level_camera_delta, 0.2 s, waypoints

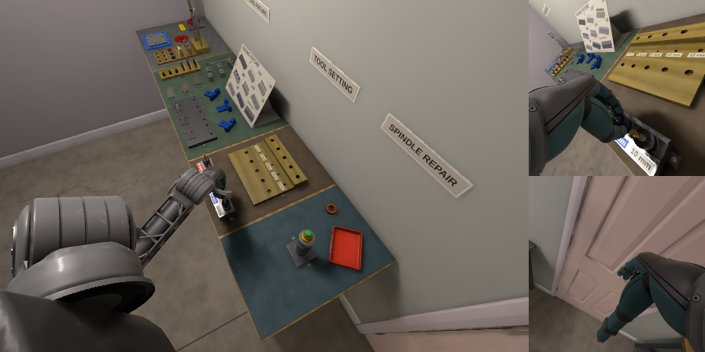R 345 298 -346, 0 100 0, 89 0 45, 96, tips 15 -12 123, 21 106 124, 4 106 125, -13 107 122. L -153 715 423, 0 100 0, -7 0 -100, 20, tips 15 -29 124, 24 -64 125, 7 -63 125, -10 -40 64. Base. Head 63 56. Camera 782, 0 83 56, 100 0 0

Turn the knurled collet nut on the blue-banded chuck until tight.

L500500500500500500484t502485495i499508498m499508497r500500497
